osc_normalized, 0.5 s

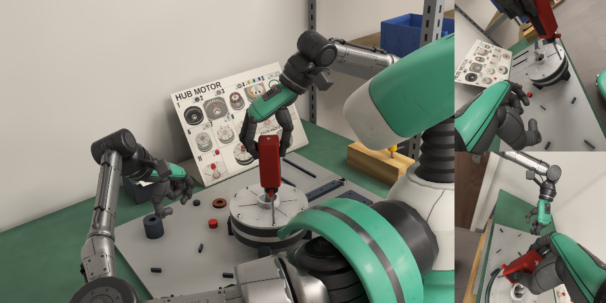R 395 52 302, 3 -1 -100, 45 89 0, 33, tips 27 23 124, 20 74 126, 3 70 125, -13 66 121, -28 82 110. L 485 237 192, -1 0 -100, -31 95 0, 16, tips 17 -25 106, 17 -69 108, 6 -44 74, -10 -40 66, -21 -39 60. Base. Camera -269 554 742, 76 -46 -46, -56 -83 -9

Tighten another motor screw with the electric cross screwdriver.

[-0.002, -0.006, 0.026, -0.002, -0.002, 0.295, 0.63, -0.037, -0.008, 0.011, 0.000, 0.000, 0.000, -0.003, 0.010, 0.002, 0.000, 0.000, 0.000, 0.000, 0.000, 0.000, 0.000, 0.000, 0.000, 0.000, 0.000, 0.000, 0.67, 0.000, 0.000, 0.000, 0.000, 0.000, 0.000, 0.000, 0.000, 0.000, 0.000, 0.000, 0.000, 0.000, 0.000, 0.000, 0.000, 0.000, 0.000]
